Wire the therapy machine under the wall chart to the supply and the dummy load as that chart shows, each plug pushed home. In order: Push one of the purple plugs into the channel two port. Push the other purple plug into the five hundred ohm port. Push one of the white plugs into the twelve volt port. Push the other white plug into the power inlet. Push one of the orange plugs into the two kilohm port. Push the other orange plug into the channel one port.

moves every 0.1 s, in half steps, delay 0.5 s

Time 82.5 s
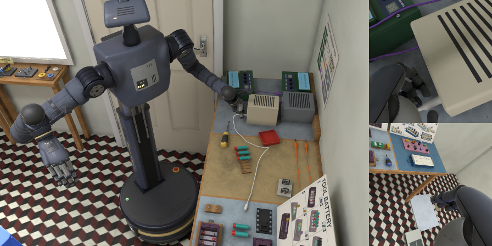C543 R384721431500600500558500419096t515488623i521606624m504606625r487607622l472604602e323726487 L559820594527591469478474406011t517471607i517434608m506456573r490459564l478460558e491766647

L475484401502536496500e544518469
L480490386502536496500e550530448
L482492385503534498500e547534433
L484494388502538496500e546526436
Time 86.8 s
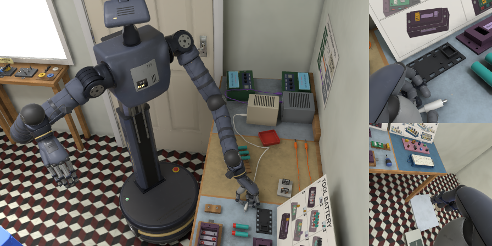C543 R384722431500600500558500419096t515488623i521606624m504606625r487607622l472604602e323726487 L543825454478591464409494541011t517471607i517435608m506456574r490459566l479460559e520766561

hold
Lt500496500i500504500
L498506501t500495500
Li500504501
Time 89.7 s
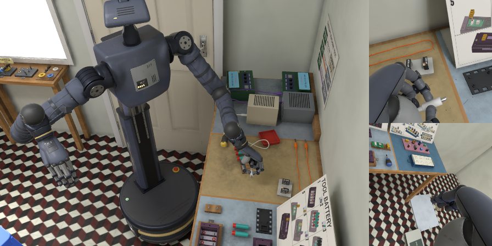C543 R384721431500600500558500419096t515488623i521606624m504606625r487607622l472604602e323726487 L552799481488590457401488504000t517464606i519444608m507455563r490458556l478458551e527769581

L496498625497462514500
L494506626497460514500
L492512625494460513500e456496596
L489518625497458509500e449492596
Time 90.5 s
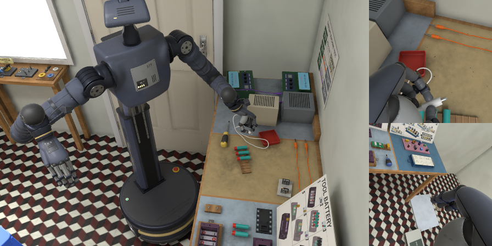C543 R384721431500600500558500419096t515488623i521606624m504606625r487607622l472604602e323726487 L555789533500586448420469449000t517464606i519444608m507455563r490458556l478458551e522771616

L483534619509450496500e420484553
L490530619508452494500i503515489r500499499e425480550
L497522619508460494500e432470550
L507510620508472497500t502487493i503513490l500500499e442458553
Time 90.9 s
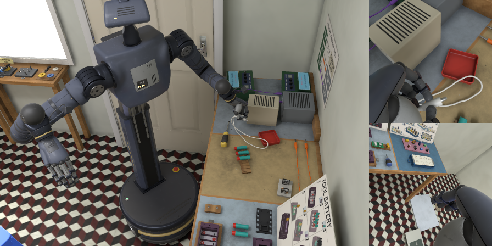C543 R384721431500600500558500419096t515488623i521606624m504606625r487607622l472604602e323726487 L552794560514586451442467426000t517464606i519444608m507455563r490458556l478458551e509769635

L520498621509482499500t502489494i503512492e450448555
L532490618509490499500t502493497i502508495e465444549
L547484611508492497500t501494497e472460533
L568484596508498497500t501493497e487484513
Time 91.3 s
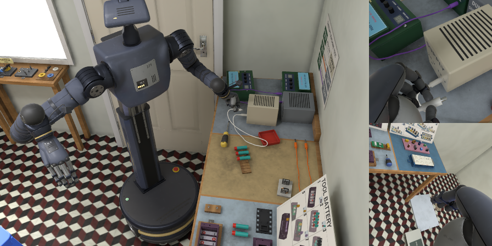C543 R383722431500600500558500419096t515488623i521606624m504606625r487607622l472604602e323726487 L550801586533588464470474408000t517464606i519444608m507455563r490458556l478458551e491765648

L590490575511510498500t500492496i501509494e521486510
L607496554511520498500t501491496e555480511
L619504534508524497500t501489495i502511493e573480509
L617510535508520497500t502488494i503512492e574484504
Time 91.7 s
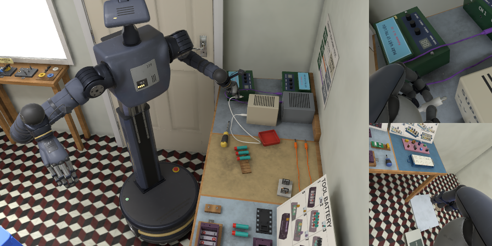C543 R383721431500600500558500419096t515488623i521606624m504606625r487607622l472604602e323726487 L555800613537589474481479404000t518465606i519444608m507455563r490457556l478458551e480754660

L606516555509510496500t502486493i503513491e564488499
L588520576509498496500t502485492i503515489e549492494
L571522592509490496500e536494493
L557528601509486496500e531498492
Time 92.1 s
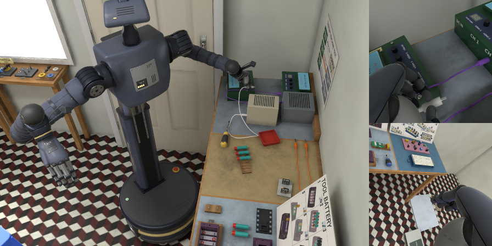C543 R383721431500600500558500419096t515488623i521606624m504606625r487607622l472604602e323726487 L576798628536590476472486405000t518465606i519444608m507455563r490457556l478458550e484749663

L551540603508482497500e533504488
L546552599502486499500e535508484
L542562590491492501500e536506481
L531560573487496502500e536504481
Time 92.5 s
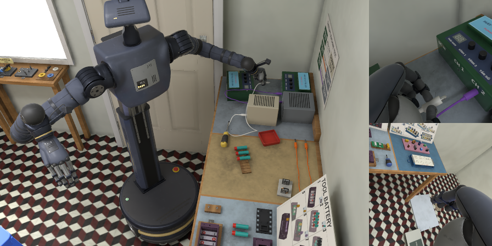C543 R384721431500600500558500419096t515488623i521606624m504606625r487607622l472604602e323726487 L597802642537591480468492406000t518464606i519444608m507455563r490457556l478458550e498747663

L521546551488498501500
L511528531494498502500
L506512513
L501504502500500500500
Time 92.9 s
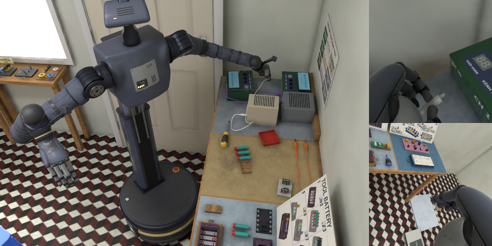C543 R383722431500600500558500419096t515488623i521606624m504606625r487607622l472604602e323726487 L608812664539591485478494403000t520465606i519445608m507455562r490457556l478458550e505747660

hold
hold
hold
Lt499485492
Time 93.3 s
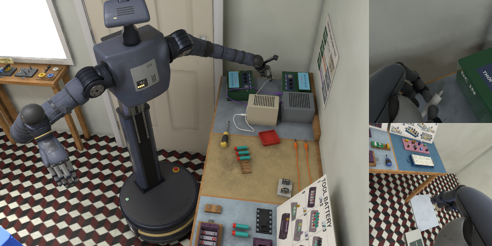C543 R383721431500600500558500419096t515488623i521606624m504606625r487607622l472604602e323726487 L612820673539590479480486403000t520465606i519445608m507455562r490457556l478458550e512748657

hold
hold
hold
hold
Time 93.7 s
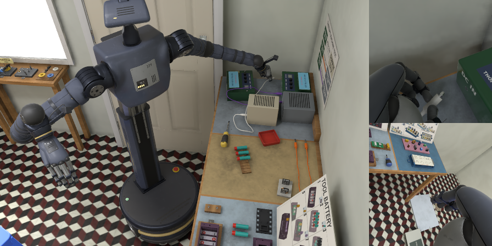C543 R383722431500600500558500419096t515488623i521606624m504606625r487607622l472604602e323726487 L612820673539590479480486403000t519465606i519445608m507455562r490457556l478458550e512748657

hold
hold
L504500499502504506500
L512500499506508513500
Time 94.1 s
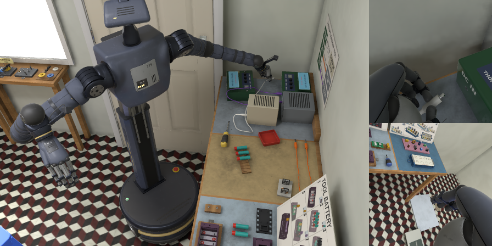C543 R384721431500600500558500419096t515488623i521606624m504606625r487607622l472604602e323726487 L612821673539590479480486403000t517465606i519445608m507455562r490457556l478458550e512748657

L519500500512510521500
L523500499513514527500t501487494i503513491
L524498496513514527500t501489495i503512492
L521498498514512524500t500491496i502510493
L514498500509510518500t500494498i502508495
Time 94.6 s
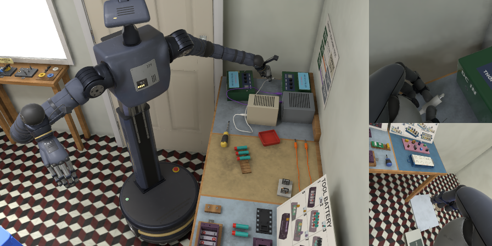C543 R383721431500600500558500419096t515488623i521606624m504606625r487607622l472604602e323726487 L612821673537591479479486403000t517465606i519445608m507455562r490457556l478458550e513747657

L509498499505506511500
Lt500493497
L503498501501502502500
hold
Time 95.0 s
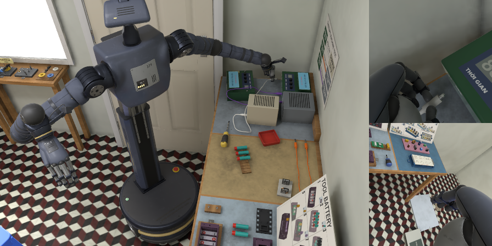C543 R384721431500600500558500419096t515488623i521606624m504606625r487607622l472604602e323726487 L616821673518597485472491404000t517465607i519444608m507455562r490457556l478458550e524744652

L500500500
hold
hold
hold
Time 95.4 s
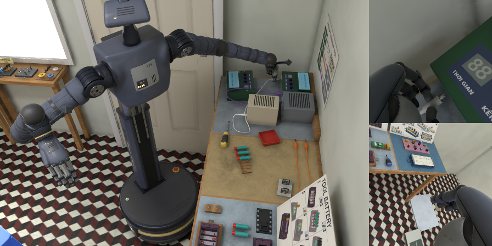C543 R384721431500600500558500419096t515488623i521606624m504606625r487607622l472604602e323726487 L618821673509599489469492405001t517466607i520444608m507455562r490457556l478458550e530742648

hold
L501500502501496502500
L499498503501492504500
L501498502501492504500
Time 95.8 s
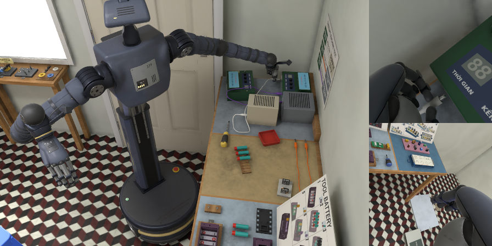C543 R384721431500600500558500419096t515488623i521606624m504606625r487607622l472604602e323726487 L618821673508599489468492406001t517465607i520444608m507455562r490457556l478458550e530742648

L501500502501494504500
hold
hold
Lt502493497
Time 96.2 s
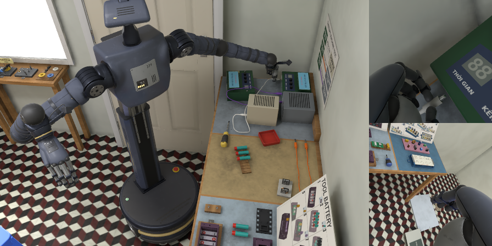C543 R383721431500600500558500419096t515488623i521606624m504606625r487607622l472604602e323726487 L618821673508599490469493405001t517465607i520444608m507455562r490457556l478458550e531742647

hold
hold
hold
hold
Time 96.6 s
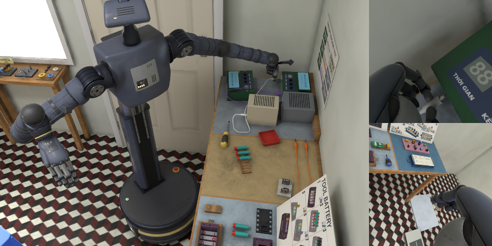C543 R384721431500600500558500419096t515488623i521606624m504606625r487607622l472604602e323726487 L618821673505599490474492404001t517465607i520444608m507455562r490457556l478458550e533742645

L503498501
hold
L500500500
hold
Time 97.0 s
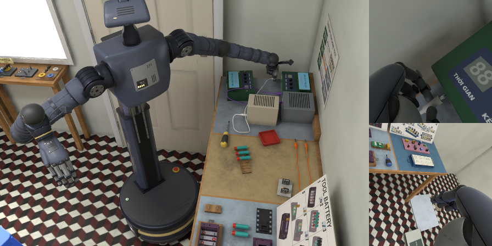C543 R384721431500600500558500419096t515488623i521606624m504606625r487607622l472604602e323726487 L618821673505599490474492404001t517466607i520444608m507455562r490457556l478458550e533742645

hold
hold
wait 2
L508500497
L514498496
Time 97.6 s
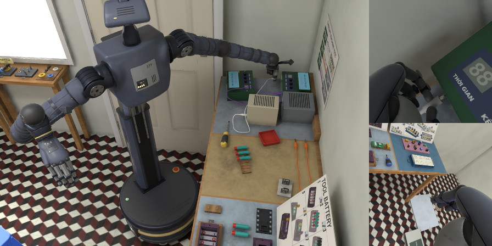C543 R384721431500600500558500419096t515488623i521606624m504606625r487607622l472604602e323726487 L618820673505599490474492404001t517466607i520444608m507455562r490457556l478458550e533742645

L516498495
L512500497
Lt502491496
Lt503489495i501509494
L504500499t503488494i501510493
L505500497t503486493i502512492
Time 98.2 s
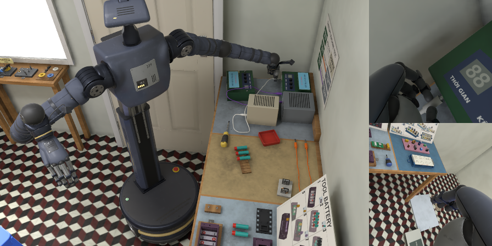C543 R383721431500600500558500419096t515488623i521606624m504606625r487607622l472604602e323726487 L620820673505599490474492404001t517466607i520444608m507455562r490457556l478458550e535742643

R500500500 Lt504482490i503515489l500500501
Lt505476485i505520484
L505500497500500500500t505475484i505521483
L508500494l501500500
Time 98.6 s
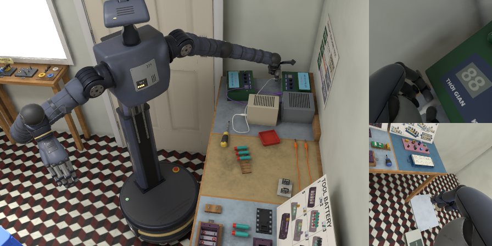C543 R383722431500600500558500419096t515488623i521606624m504606625r487607622l472604602e323726487 L621820673505599490474492404001t517466607i520445608m507455562r490457556l478458550e537742641

R504500499 L512498497
R503500501 L517498493
L518498491
R504498499 L521498491
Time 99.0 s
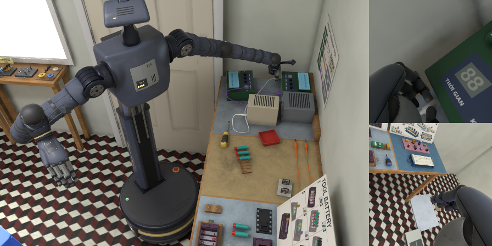C543 R383722431500600500558500419096t515488623i521606624m504606625r487607622l472604602e323726487 L621820672505599490474492404001t517465607i519445608m507455562r490457556l478458551e537742641

L522498490
hold
R504500499 L518498491
hold
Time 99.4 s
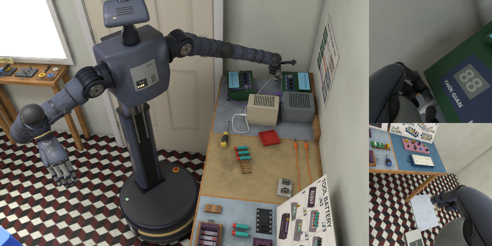C543 R383722431500600500558500419096t515488623i521606624m504606625r487607622l472604602e323726487 L621820672505599491474492404000t516464607i519444608m507455562r490457556l478458551e538742640

R504500499
hold
L508498494
L505498497
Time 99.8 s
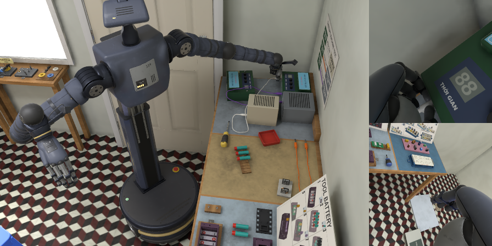C543 R383721431500600500558500419096t515488623i521606624m504606625r487607622l472604602e323726487 L623820672505599491475492404000t515464606i519444608m507455562r490457556l478458551e540742637

L499500498
R504500499 L496500501
L496502501
Lt504479486i505521485
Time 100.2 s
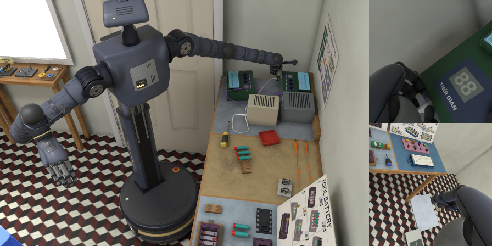C543 R383721431500600500558500419096t515488623i521606624m504606625r487607622l472604602e323726487 L623820672505599491475492404000t515464606i519444608m507455562r490457556l478458551e540742637

Lt503483489i504517488m500500499r500499499l500499499
Lt502487493i503513492m500499498
Lt501491495i502510494m500500499
Lt500497498i500504498m500500501l500501500
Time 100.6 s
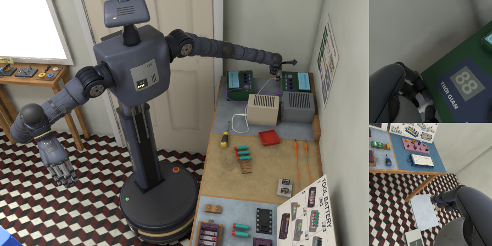C543 R383721431500600500558500419096t515488623i521606624m504606625r487607622l472604602e323726487 L622820672506599491474492404000t517464606i519444608m507455562r490457556l478458551e538742640

L498500501t500501500i500499500r500501501l500501501
Lt500501500i500498500
Lt500503500i500497500
Lt500504500i500496500
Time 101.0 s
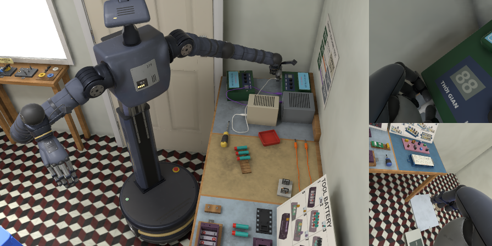C543 R383722431500600500558500419096t515488623i521606624m504606625r487607622l472604602e323726487 L622820672505599490474492404000t517464606i519444608m507455561r490456555l478457550e538742640

Lt500508500i499492499m500501505r500500503l501502502
Lt500504500m500501506r500501504l501501503
Lt500501500m500500506r500502507l501502505
Li500499500m500500506r500501504
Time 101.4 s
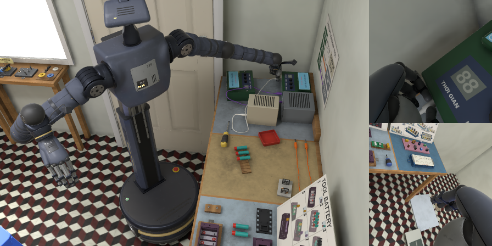C543 R384722431500600500558500419096t515488623i521606624m504606625r487607622l472604602e323726487 L622820672505599490474492404002t517466606i518443609m507455562r490457556l477458551e538742640

Lm500501505r500499503l500500502
L500498500m500501504r500500502l500500502
L498494501r500500502
L489476502l501501502
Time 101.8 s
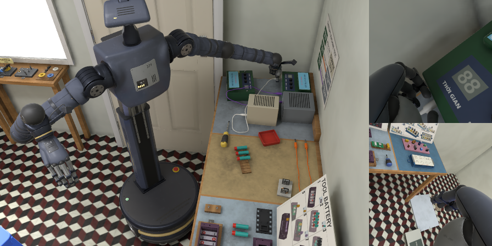C543 R384721431500600500558500419096t515488623i521606624m504606625r487607622l472604602e323726487 L622820672505599490474492404012t517473606i518435608m507456567r490458559l478460553e538742640

L477460501r500501501l501500502
L462450494498500494500r500501501e438488570
L451448484497498485500r500501501e418502571
L441452472498496475500
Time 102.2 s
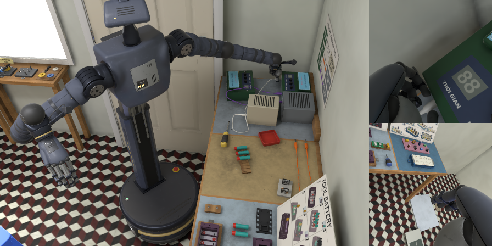C543 R384722431500600500558500419096t515488623i521606624m504606625r487607622l472604602e323726487 L622820672505599490474492404011t517472606i518434608m507456573r490459564l478461557e538742640

L433458460497496466500
L426462453496498464500
L414466442496498469500
L403472432500500474500e379548498
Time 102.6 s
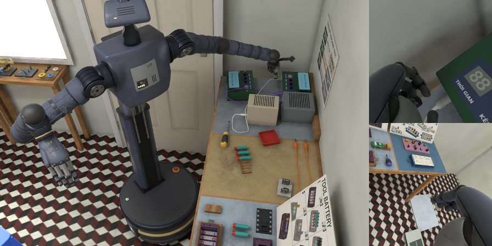C543 R384721431500600500558500419096t515488623i521606624m504606625r487607622l472604602e323726487 L617813672507599490474492404011t517472606i518434608m507457574r490460565l479461559e529739651

L399480427502504484500
L400488425504506495500
L398496426504506499500e414534475
L397506427504506499500
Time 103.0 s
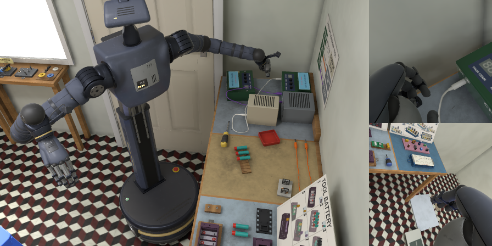C543 R384721431500600500558500419096t515488623i521606624m504606625r487607622l472604602e323726487 L604802664529595489475497403011t517472606i518434608m507457574r490460566l479461560e505743663

L397514427508506497500
L395522428509506496500e426504482
L395532432512506497500e433494486
L395538440512504497500e441492486
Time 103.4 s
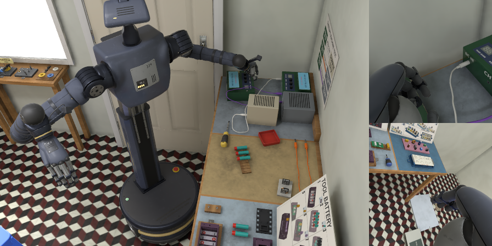C543 R383722431500600500558500419096t515488623i521606624m504606625r487607622l472604602e323726487 L583797649541591491473502404011t517472606i518434608m507457574r490460566l479461560e482751662

L395544442506500498500e469484504
L395546450499492498500e500478519
L394548460488480503500e497488507
L403546468480472506500e466502484
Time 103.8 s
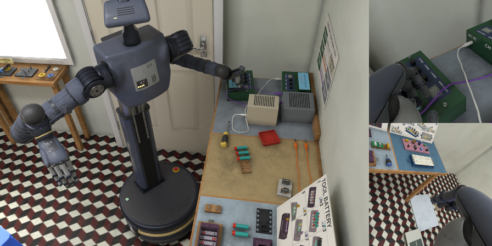C543 R383722431500600500558500419096t515488623i521606624m504606625r487607622l472604602e323726487 L560799634543590495469509405011t517472606i518434608m507456574r490460566l479461560e464755657

R500500500 L421538475480474506500e451506473
L445526481484482505500e459502477
L473512492491490504500e481500489
hold
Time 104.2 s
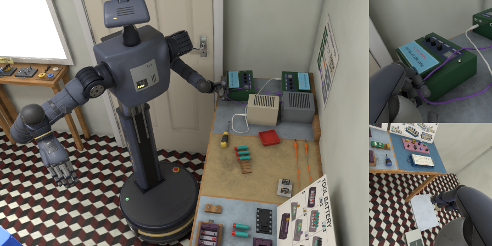C543 R383722431500600500558500419096t515488623i521606624m504606625r487607622l472604602e323726487 L536807621545589500471515406011t517472606i518434608m507457574r490460566l479461560e457752657

L501502502
hold
R500498500 L500498500
R499488498e500486500 L499486498e502488499
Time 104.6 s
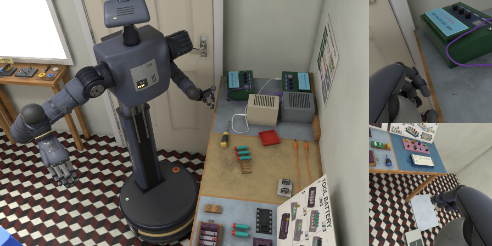C543 R383722431500600500558500419096t515488623i521606624m504606625r487607622l472604602e323726487 L519815615543590496488501401011t517472606i518434608m507457574r490460566l479461560e448752653

R500470500e500470500 L500470500e502472499
R501460502e500462500 L501462502e500462500
R501464502e501464502 L501466502e502462499
R500476500e499474503 L500476500e501474497
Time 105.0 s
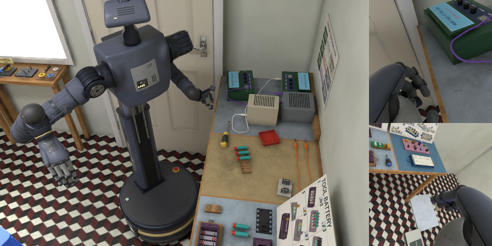C543 R384721431500600500558500419096t515488623i521606624m504606625r487607622l472604602e323726487 L518816615542591495489500401011t517472606i518434608m507457574r490460566l479461560e448752653

hold
hold
hold
hold
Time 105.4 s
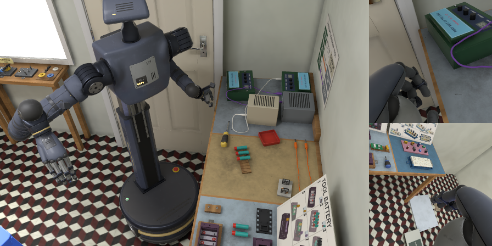C543 R383716431500600500558500419096t515488623i521606624m504606625r487607622l472604602e323721487 L518810615542591495489500401011t517472606i518434608m507457574r490460566l479461560e448747653

hold
hold
B500500504
B500500511
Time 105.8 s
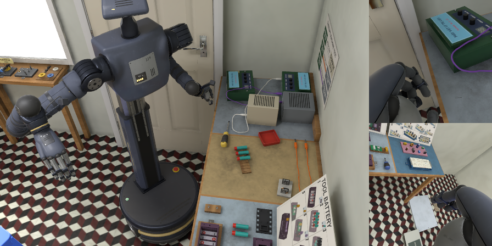C543 R383713431500600500558500419096t515488623i521606624m504606625r487607622l472604602e323717487 L518807615542591495489500401011t517472606i518434608m507457574r490460566l479461560e448743652

B500500518
B500500524
R503498501 B500500530
L501500502 B500500536
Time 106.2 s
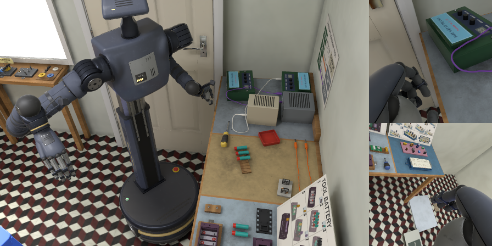C543 R384713431500600500558500419096t515488623i521606624m504606625r487607622l472604602e323717487 L518807615542591495489500401011t517472606i518434608m507457574r490460566l479461560e448743653

B500500542
R502500499 B500500547
B500500552
R503500501 B500500557
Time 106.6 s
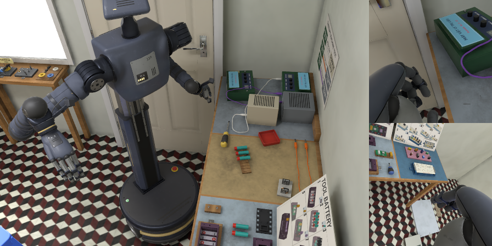C543 R392713429500600500563500422096t515488623i521606624m504606625r487607622l472604602e327717482 L516807621542591498495500400011t517472606i518434608m507457574r490460566l479461560e444743654

B500500562
B500500566
L498500501 B500500570
B500500573
